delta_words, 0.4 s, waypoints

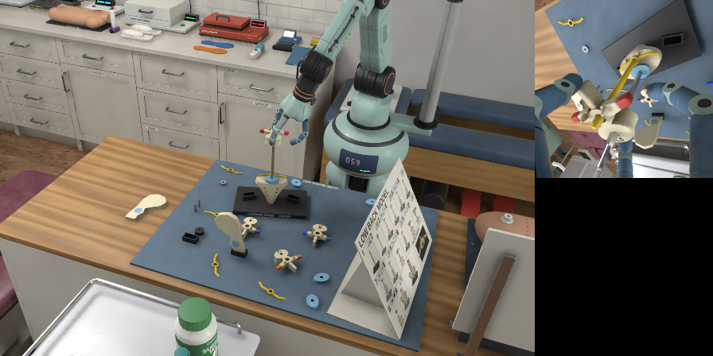R 71 785 1360, -34 94 6, 36 19 -91, 81, tips 0 -57 147, 32 18 146, -44 28 146. Base. Camera 1054, 2 57 82, 100 -3 0

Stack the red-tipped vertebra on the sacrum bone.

R down 70 tipaway 0 close 15t500509500i500500500m508488499 B500500500
